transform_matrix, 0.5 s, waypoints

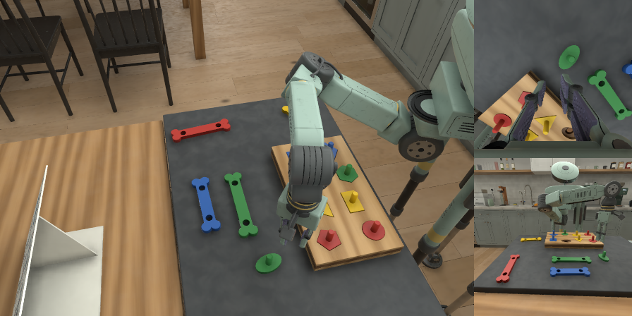R 524 376 104, -1 0 -100, 96 -27 -1, 27. Base. Camera 555 789 822, 15 -64 -75, -98 -22 -1
matrix: 0.275 0.961 -0.007 0.524 0.961 -0.275 -0.001 0.376 -0.003 -0.006 -1.000 0.104; gripper: 0.027
base: 0.000 0.000 0.000

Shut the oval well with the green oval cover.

matrix: 0.432 0.902 0.001 0.574 0.902 -0.432 -0.004 0.404 -0.003 0.003 -1.000 0.072
